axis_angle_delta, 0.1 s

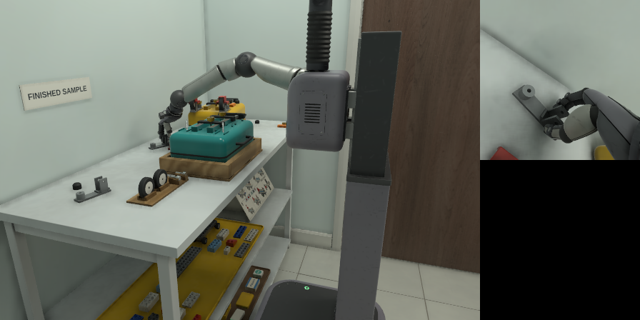R 687 -207 786, 0 0 -100, 90 -44 0, 26, tips 13 20 105, 20 58 105, 5 58 105, -9 34 55. Base. Camera -92 1019 1153, 33 -89 -31, -94 -34 -1

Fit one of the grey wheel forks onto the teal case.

position: 0.0 0.0 0.0; gripper: 0.8; thumb: 0.0 0.3 0.0; index: 0.0 -0.5 0.0; middle: 0.0 -0.5 0.0; ring: 0.0 0.0 0.0
base: 0.0 0.0 0.0
